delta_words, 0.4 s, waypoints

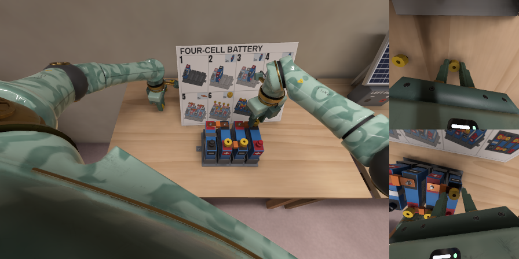R 219 500 346, 0 100 1, 90 -1 43, 34. L -157 628 521, -1 100 0, -16 0 -99, 24. Base. Camera 648, 0 85 53, 100 0 0

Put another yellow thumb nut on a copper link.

R right 9 up 29 near 10 ccw 2 open 26 L right 6 up 36 near 11 ccw 8 close 24 B500500500
